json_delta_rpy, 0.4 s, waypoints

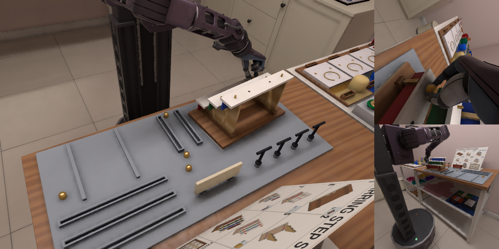R 448 179 900, 42 5 -91, -9 100 1, 5, tips 13 27 104, 13 52 106, 6 38 54, -8 35 48, -18 35 44. Base. Camera 938 -425 1399, -57 40 -72, 51 86 8

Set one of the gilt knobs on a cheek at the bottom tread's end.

{"arm": {"position": {"x": 0.5, "y": 0.3, "z": -1.1}, "rotation": {"roll": -0.1, "pitch": 0.1, "yaw": 0.0}, "grip": 0.11, "thumb": {"thumb_x": 0.2, "thumb_y": -3.4, "thumb_z": -0.1}, "index": {"index_x": 0.3, "index_y": 3.2, "index_z": 0.0}, "middle": {"middle_x": 0.0, "middle_y": 0.0, "middle_z": 0.1}, "ring": {"ring_x": 0.0, "ring_y": -0.5, "ring_z": 0.6}, "little": {"little_x": 0.5, "little_y": -0.8, "little_z": 0.7}}}
